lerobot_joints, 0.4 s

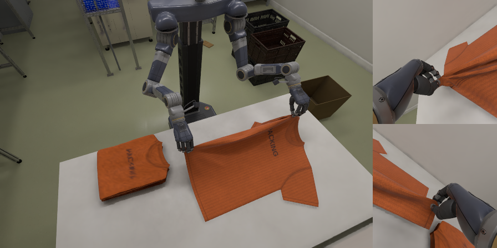R joints 42 51 -47 81 29 -62 11, 667 -298 973, 29 -1 -96, 96 0 29, 0, tips 18 47 121, 21 61 126, 4 58 125, -13 53 122, -27 55 109. L joints 12 42 5 81 11 -71 -16, 664 310 972, 29 0 -96, -96 0 -29, 0, tips 20 -45 121, 27 -60 126, 3 -59 126, -12 -53 122, -28 -54 109. Torso joints 577. Base. Camera 1056 -438 1748, -55 19 -81, 34 94 -1
{"right_j1.pos": 42.3, "right_j2.pos": 51.3, "right_j3.pos": -47.0, "right_j4.pos": 80.7, "right_j5.pos": 29.2, "right_j6.pos": -62.2, "right_j7.pos": 10.7, "right_grip.pos": 0, "right_thumb_x.pos": 17.7, "right_thumb_y.pos": 46.9, "right_thumb_z.pos": 120.8, "right_index_x.pos": 20.7, "right_index_y.pos": 60.9, "right_index_z.pos": 125.9, "right_middle_x.pos": 4.4, "right_middle_y.pos": 58.3, "right_middle_z.pos": 125.4, "right_ring_x.pos": -12.6, "right_ring_y.pos": 53.0, "right_ring_z.pos": 121.9, "right_little_x.pos": -27.2, "right_little_y.pos": 55.0, "right_little_z.pos": 109.5, "left_j1.pos": 12.2, "left_j2.pos": 42.1, "left_j3.pos": 5.1, "left_j4.pos": 80.6, "left_j5.pos": 11.3, "left_j6.pos": -70.7, "left_j7.pos": -15.9, "left_grip.pos": 0, "left_thumb_x.pos": 20.5, "left_thumb_y.pos": -45.4, "left_thumb_z.pos": 121.4, "left_index_x.pos": 27.3, "left_index_y.pos": -59.6, "left_index_z.pos": 126.2, "left_middle_x.pos": 3.1, "left_middle_y.pos": -58.6, "left_middle_z.pos": 126.4, "left_ring_x.pos": -12.2, "left_ring_y.pos": -52.6, "left_ring_z.pos": 121.5, "left_little_x.pos": -27.8, "left_little_y.pos": -54.0, "left_little_z.pos": 109.4, "t1.pos": 577.5, "forward.pos": 0.0, "left.pos": 0.0, "turn_left.pos": 0.0}

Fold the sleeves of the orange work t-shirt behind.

{"right_j1.pos": 44.3, "right_j2.pos": 50.5, "right_j3.pos": -45.3, "right_j4.pos": 87.9, "right_j5.pos": 28.1, "right_j6.pos": -62.7, "right_j7.pos": 11.4, "right_grip.pos": 0, "right_thumb_x.pos": 19.2, "right_thumb_y.pos": 70.5, "right_thumb_z.pos": 107.5, "right_index_x.pos": 19.8, "right_index_y.pos": 38.9, "right_index_z.pos": 116.7, "right_middle_x.pos": 4.9, "right_middle_y.pos": 48.3, "right_middle_z.pos": 120.8, "right_ring_x.pos": -12.6, "right_ring_y.pos": 53.6, "right_ring_z.pos": 121.9, "right_little_x.pos": -27.1, "right_little_y.pos": 54.9, "right_little_z.pos": 109.5, "left_j1.pos": 12.5, "left_j2.pos": 41.2, "left_j3.pos": 5.7, "left_j4.pos": 88.2, "left_j5.pos": 12.9, "left_j6.pos": -71.8, "left_j7.pos": -16.0, "left_grip.pos": 0, "left_thumb_x.pos": 19.7, "left_thumb_y.pos": -72.5, "left_thumb_z.pos": 106.5, "left_index_x.pos": 20.1, "left_index_y.pos": -38.1, "left_index_z.pos": 117.0, "left_middle_x.pos": 4.5, "left_middle_y.pos": -45.7, "left_middle_z.pos": 120.4, "left_ring_x.pos": -12.2, "left_ring_y.pos": -51.3, "left_ring_z.pos": 121.6, "left_little_x.pos": -27.7, "left_little_y.pos": -54.0, "left_little_z.pos": 109.4, "t1.pos": 577.5, "forward.pos": 0.1, "left.pos": 0.0, "turn_left.pos": 0.0}
